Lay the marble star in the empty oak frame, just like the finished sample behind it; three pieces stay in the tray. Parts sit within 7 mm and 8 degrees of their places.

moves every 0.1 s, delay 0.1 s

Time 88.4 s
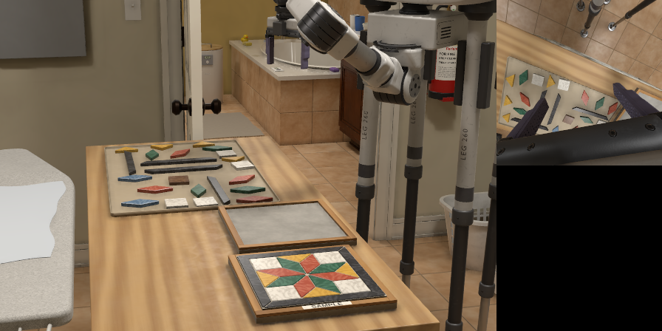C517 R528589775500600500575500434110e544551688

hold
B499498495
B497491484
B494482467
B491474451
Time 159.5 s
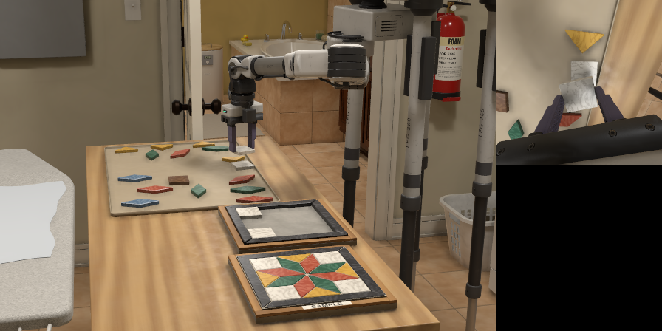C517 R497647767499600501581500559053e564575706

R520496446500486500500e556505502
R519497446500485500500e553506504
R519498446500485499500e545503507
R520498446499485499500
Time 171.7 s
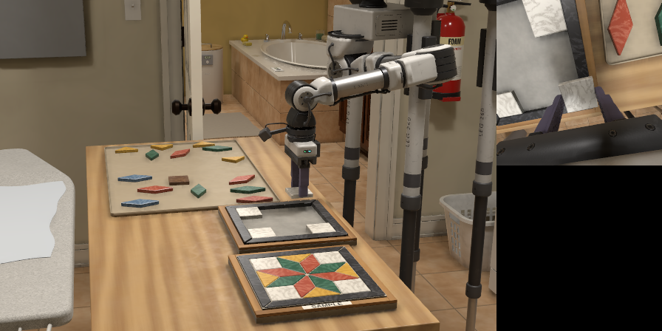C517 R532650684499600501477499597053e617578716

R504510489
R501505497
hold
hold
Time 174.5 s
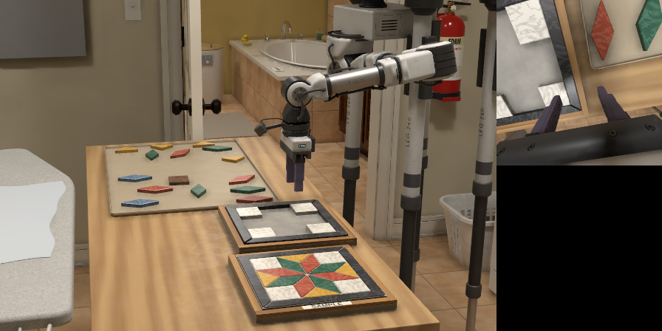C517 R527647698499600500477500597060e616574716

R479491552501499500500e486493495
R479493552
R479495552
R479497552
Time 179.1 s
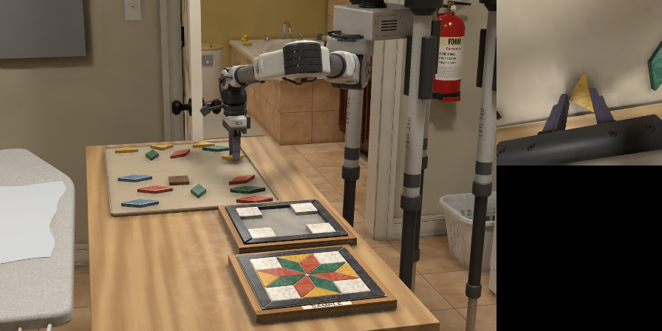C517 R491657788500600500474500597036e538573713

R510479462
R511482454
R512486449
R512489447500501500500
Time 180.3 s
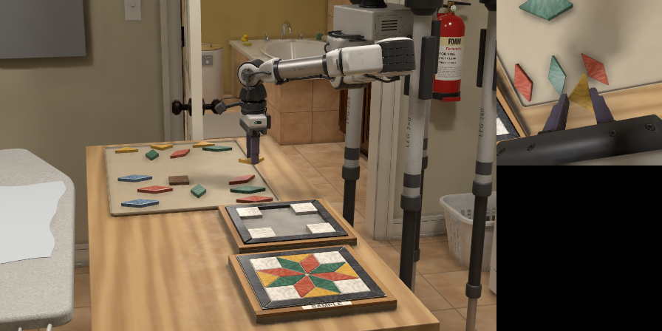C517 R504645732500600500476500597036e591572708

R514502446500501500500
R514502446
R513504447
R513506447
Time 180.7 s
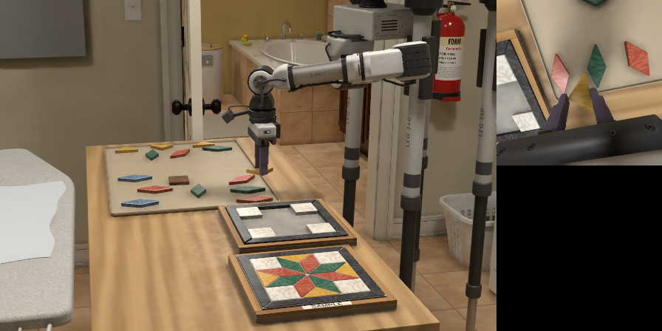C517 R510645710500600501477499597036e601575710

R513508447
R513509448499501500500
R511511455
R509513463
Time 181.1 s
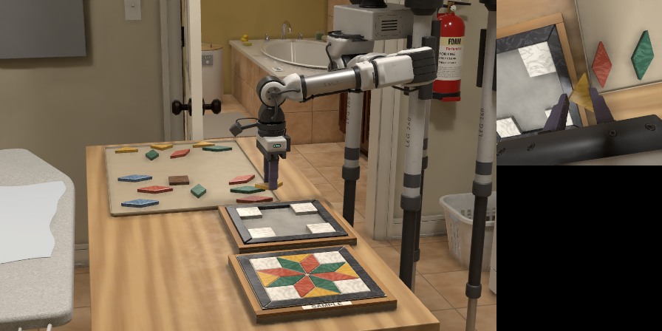C517 R516648686500600501478499598036e603579710

R505513477
R502510488
R500505497
hold
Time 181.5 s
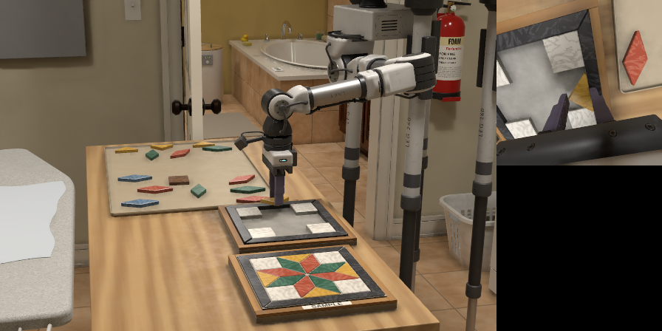C517 R518653678500600500478500598036e603582709

hold
hold
R500502500501501499500
R499504500
R499507500
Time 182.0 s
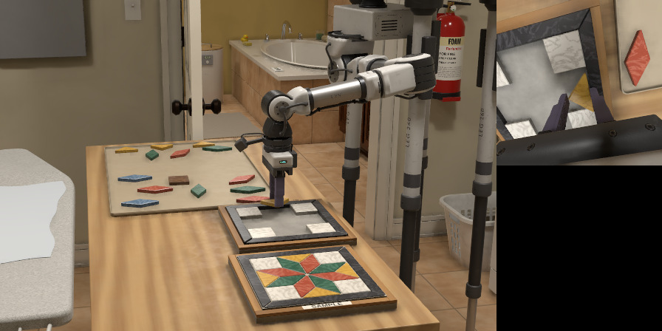C517 R518654678500600501479499598036e602583709

R499507500
R500506501
R500503501
R500501501
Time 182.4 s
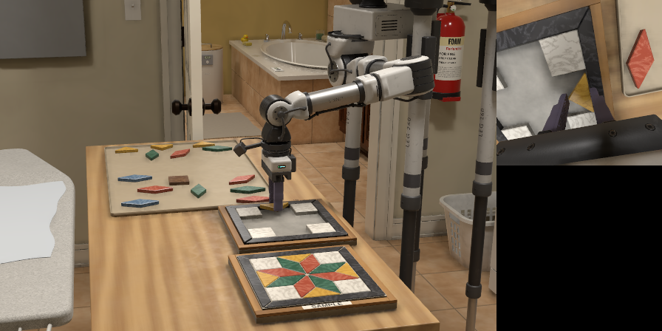C517 R517656678500600501479499598036e602584708

hold
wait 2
R500500500500500500510
R500500500500500500507
hold
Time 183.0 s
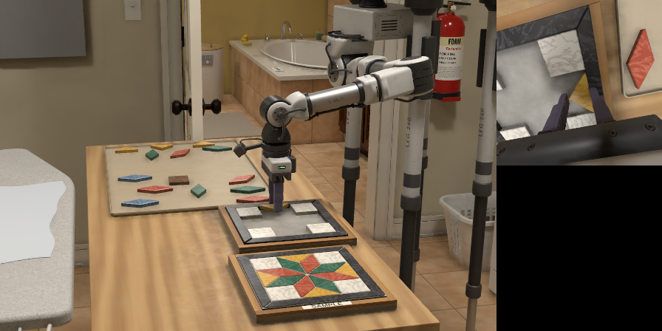C517 R517657678500600501479499598043e602584708

hold
R499497501
R497491504
R491486511e495496499
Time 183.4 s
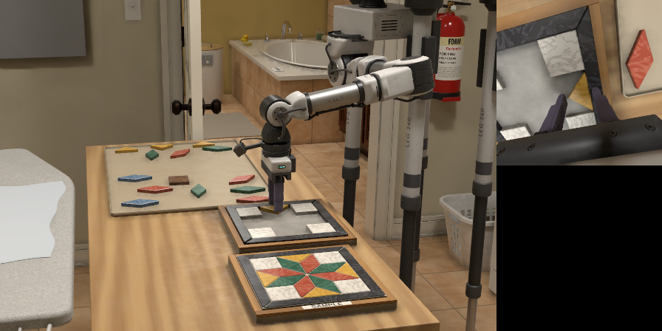C517 R517655679500600501479499598043e602583708

R483484520
R475485530
R470486538
R467489543
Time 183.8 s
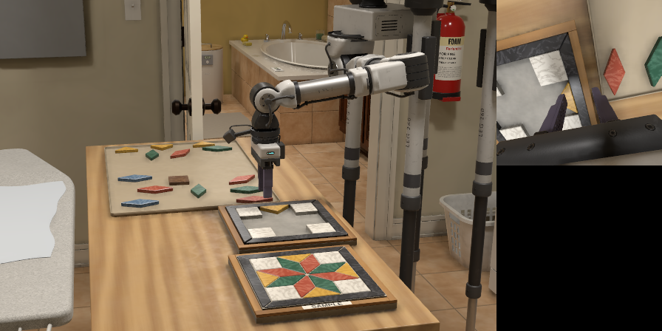C517 R508649690500600501479499598043e597580707

R465490544
R464492544
R465493544
R465495544
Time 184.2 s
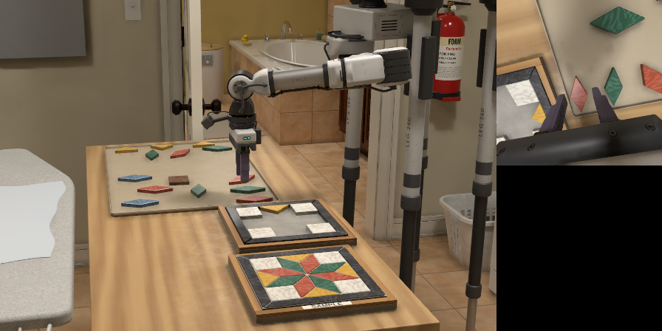C517 R494645708501600501479500598043e584577706

R465496544
R464496544
R464496544
R464497544500499500500
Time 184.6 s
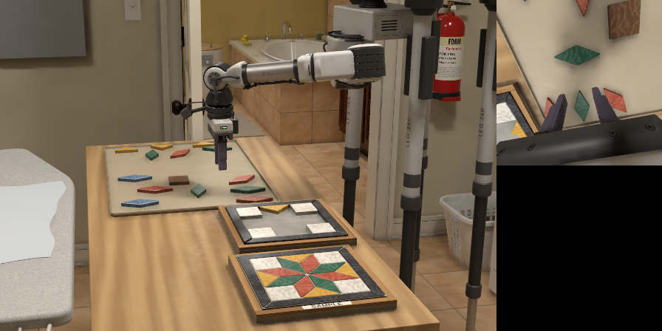C517 R480644725501600501479500598043e567575706

R465498544
R465498544
R465499544
R464499544
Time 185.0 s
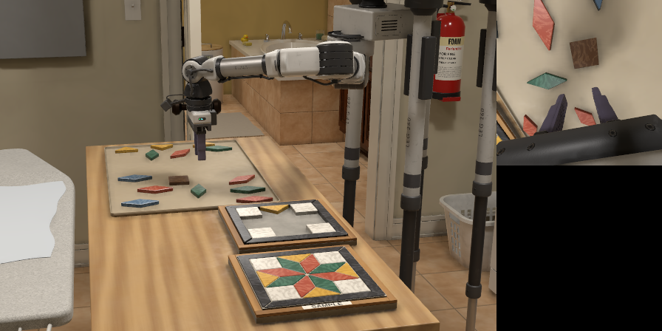C517 R467643741501600500478500598043e553574708

R465500544
R465500544
R465500544
R464500545
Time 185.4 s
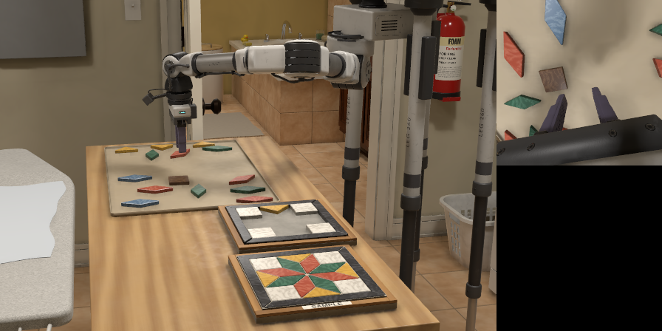C517 R451643761501600501478500598043e529574717

R464501545
R465502544
R465503544
R464503544
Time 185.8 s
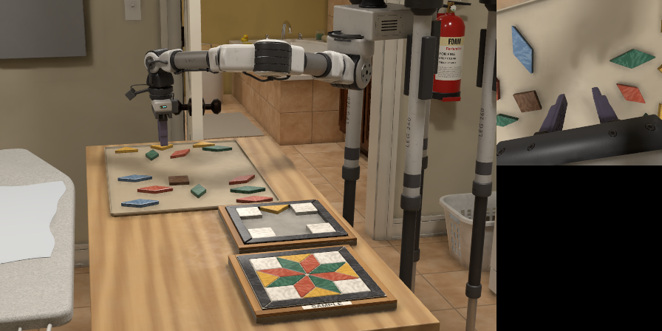C517 R438643777501600501478500598043e516576726

R464503544500500501500
R465504544
R465505544
R465506544
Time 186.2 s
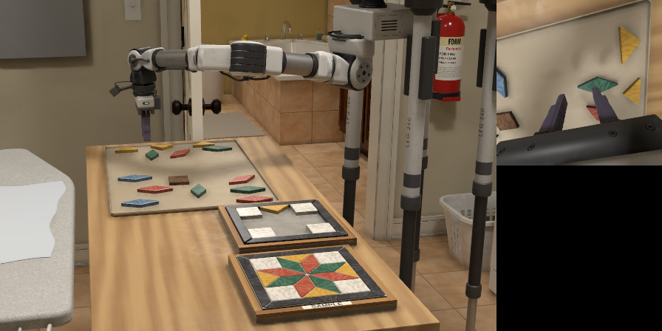C517 R424645795501600501478499598043e501579742

R465508543
R467510540
R471511535
R479511525
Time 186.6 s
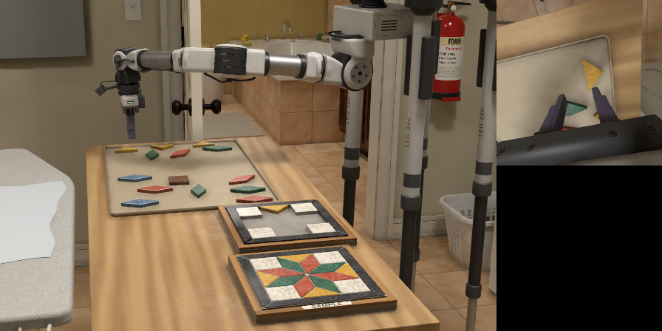C517 R409649814501600501478499598043e487585768

R488510514
R495508505
hold
R499501500
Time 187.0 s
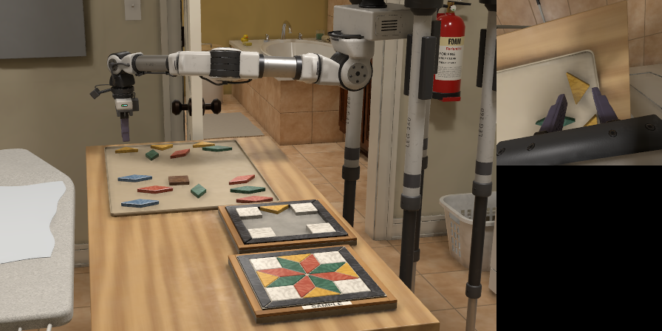C517 R406652818501600501478499598043e485588774

hold
hold
R500506501499499500500
R501512502499498500500
R501515502500498500500
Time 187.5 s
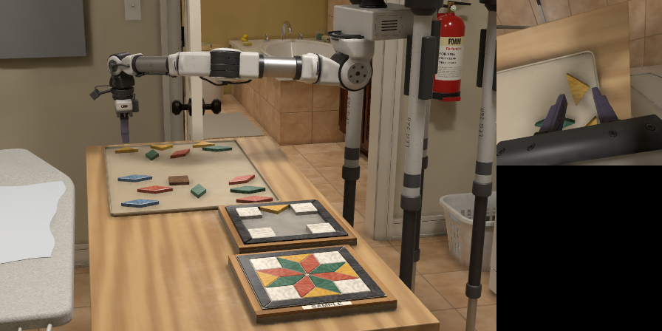C517 R406654818501600500477500597043e485589775

R500513501
R500510500500499501500
R500508501
R500506500
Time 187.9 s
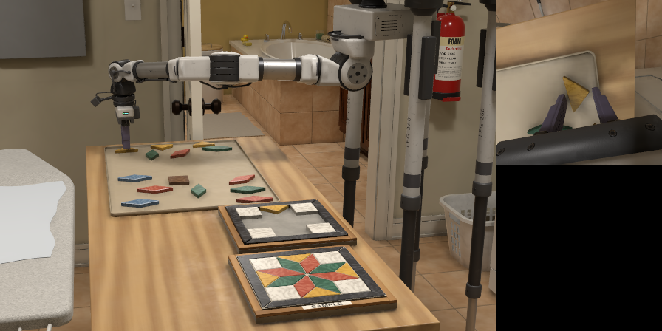C517 R406659819500600500475500597043e485591774

hold
R500501498
R501500496
R501501496
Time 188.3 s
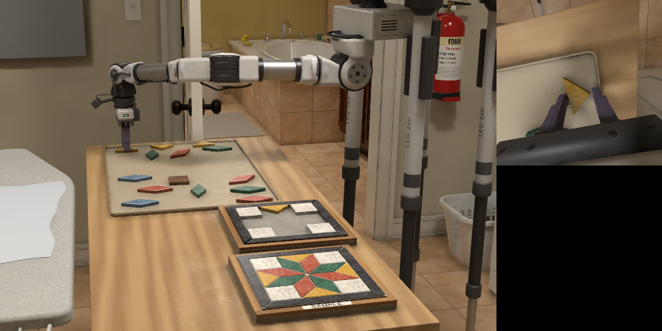C517 R406660818500600500475500597043e485591774

R501502498
hold
hold
hold
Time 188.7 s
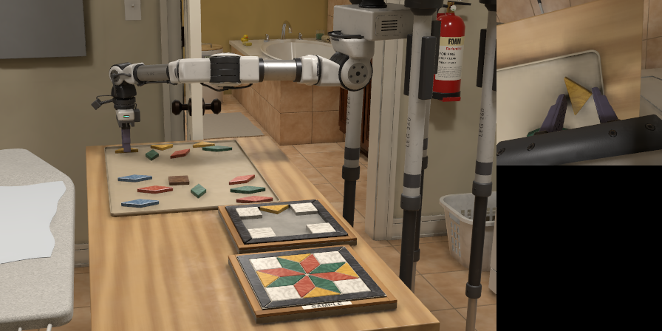C517 R406660817500600500475500597043e485591773

R500500500500500500488
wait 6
R500500500500500500494
hold
hold
R501494497
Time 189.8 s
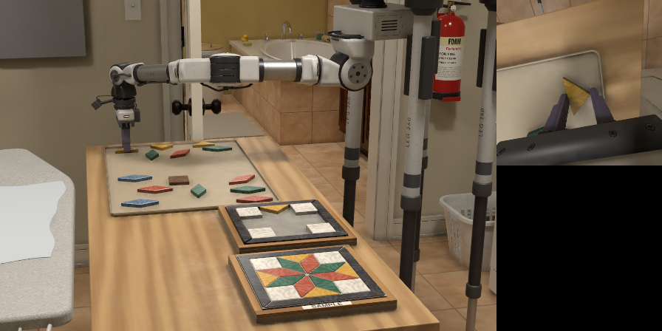C517 R406660817500600500475500597036e485591773

R504488493
R511482484
R518481474
R524483463
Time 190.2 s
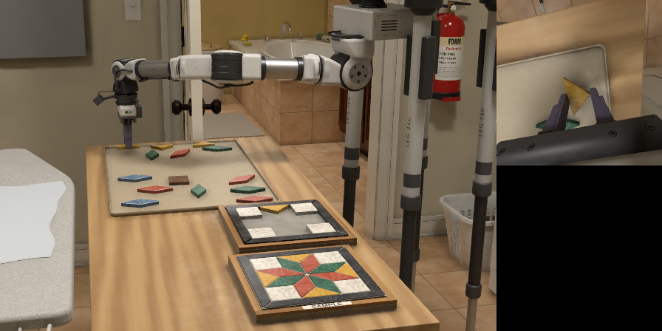C517 R410654812499600500475500597036e488587764

R528486457
R531488455
R532489454
R532492454e531494455
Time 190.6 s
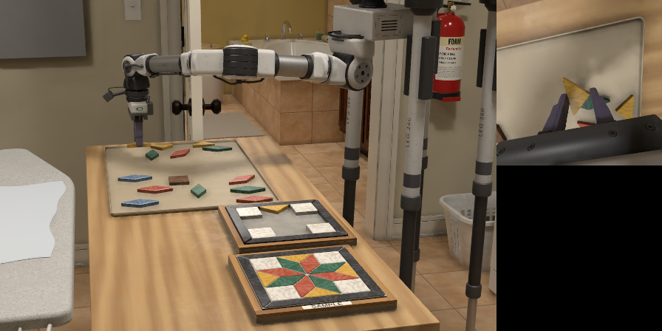C517 R422649794499600500475500597036e499581744

R532493453e533495458
R532495453
R532494453
R532495454500501499500
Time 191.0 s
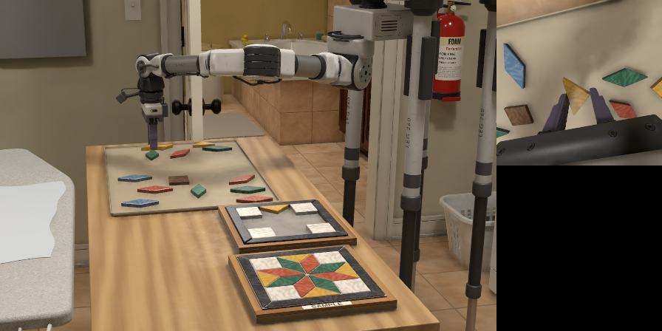C517 R435647775499600500475500597036e513578728

R531496453
R531497453
R532497453
R532497454
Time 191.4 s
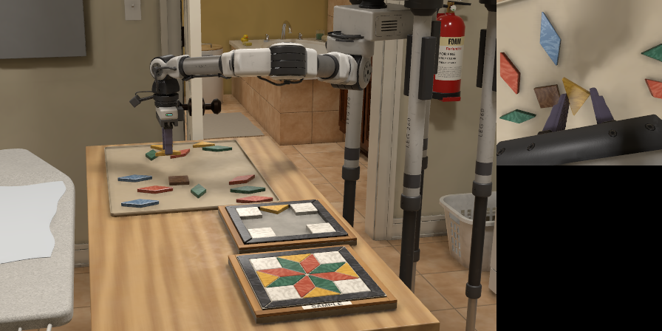C517 R448645756500600500476500597036e530576716

R532498454
R531499453500500500500
R532499453
R532499453
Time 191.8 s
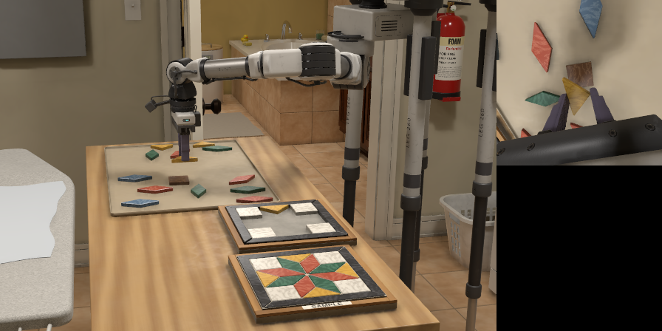C517 R461644737499600500476500597036e548575709

R532499454
R531499453
R532500453
R532500453
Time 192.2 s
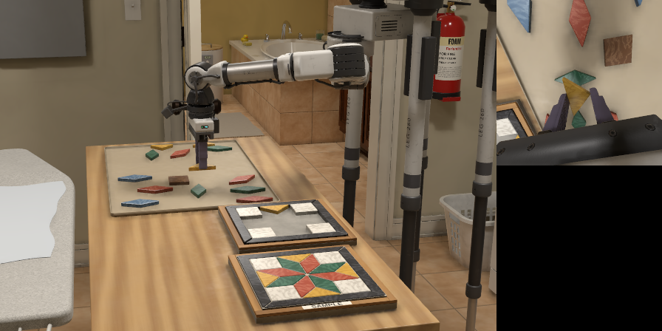C517 R474644718499600500476500597036e564575706

R532501453
R531501453
R532502453
R532501453
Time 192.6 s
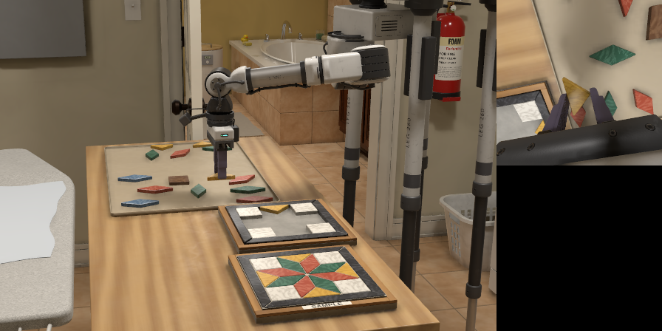C517 R487645699499600500476500597036e577576705

R532502454e526509500
R532502454e524508501
R532503453
R532503453
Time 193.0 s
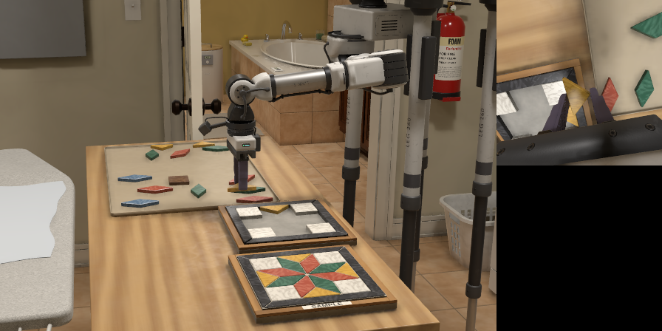C517 R500645680499600500476500597036e587579706

R531504453
R532505453
R532506454499501500500
R532506454
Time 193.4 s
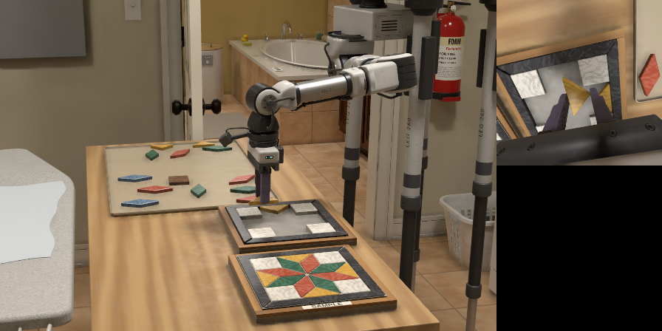C517 R513647661499600500477500597036e592582706

R531507455
R527509460
R522511467
R514510478
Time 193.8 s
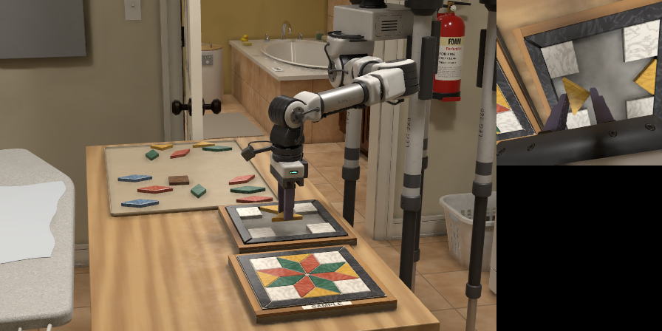C517 R524651644499600500477500597036e592586705

R508508488
R503504495
hold
hold
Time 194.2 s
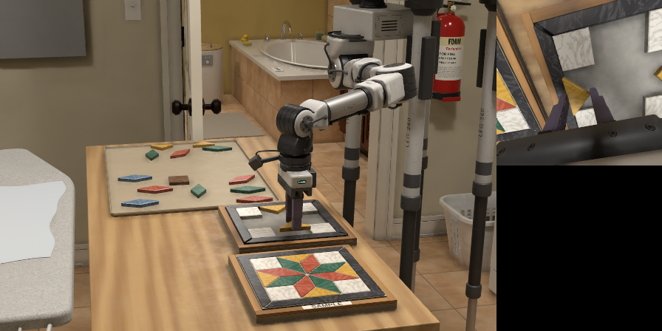C517 R526653641499600500477500597036e591587705

hold
R500502501501500500500
R499504500501500501500
R499507500
R499507500
R500506500
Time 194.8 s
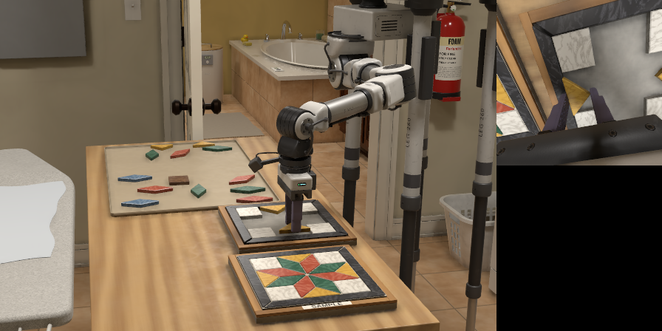C517 R526655641498600500477499597036e591588705

R500504499
hold
hold
hold
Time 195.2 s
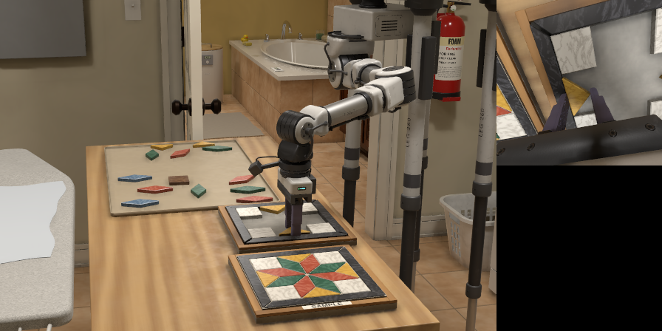C517 R526656641498600500477499597036e591589705

R500500500500500500510
R500500500500500500507
hold
hold
R500497502
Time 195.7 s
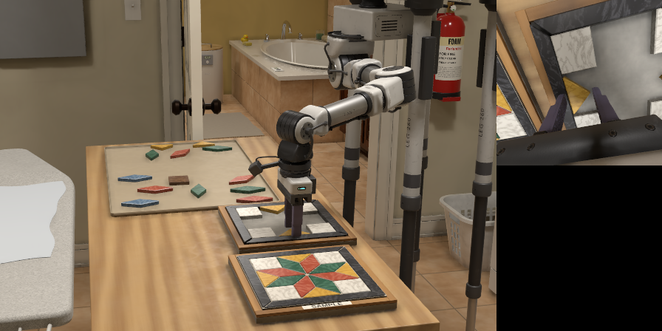C517 R526656641498600500477499597043e591589705

R499491505500501500500
R496487512500504500500
R493486521500509500500
R490487531501514500500
